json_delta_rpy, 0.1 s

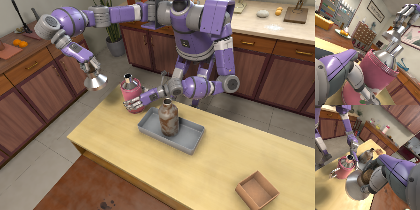R 604 -172 300, 0 0 -100, -17 99 0, 44, tips 15 17 125, 24 76 125, 6 75 125, -10 43 55. L 494 -74 96, 1 -94 -34, -100 2 -8, 96, tips 15 26 115, 21 -120 115, 4 -120 117, -13 -120 113. Base. Camera 1003 462 786, -54 -41 -73, -52 85 -10

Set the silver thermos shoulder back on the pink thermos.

{"right": {"position": {"x": -1.2, "y": 0.4, "z": -0.5}, "grip": 0.30}}
